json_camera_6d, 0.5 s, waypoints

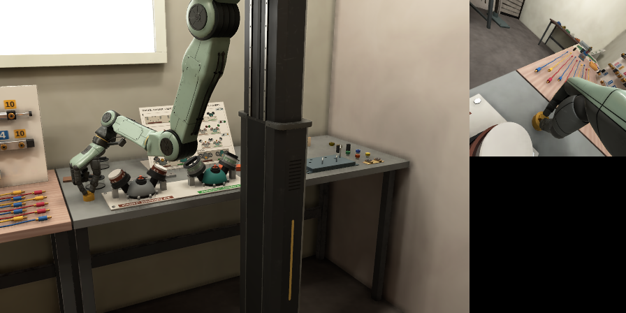R -530 118 1539, 0 96 28, -80 17 -57, 0, tips 19 43 148, 22 69 150, 8 53 86, -13 48 76. Base. Camera 568, 0 -96 -27
{"arm": {"position": [-0.530, 0.118, 1.539], "rotation": [0.596, 0.223, -0.772, -0.803, 0.165, -0.573], "gripper": 0.000, "thumb": [0.019, 0.043, 0.148], "index": [0.022, 0.069, 0.150], "middle": [0.008, 0.053, 0.086], "ring": [-0.013, 0.048, 0.076]}, "base": [0.000, 0.000, 0.000]}

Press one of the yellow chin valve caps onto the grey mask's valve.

{"arm": {"position": [-0.530, 0.089, 1.531], "rotation": [0.596, 0.223, -0.772, -0.803, 0.167, -0.572], "gripper": 0.000, "thumb": [0.020, 0.052, 0.146], "index": [0.024, 0.060, 0.148], "middle": [0.008, 0.053, 0.078], "ring": [-0.013, 0.050, 0.071]}, "base": [0.000, 0.000, 0.000]}
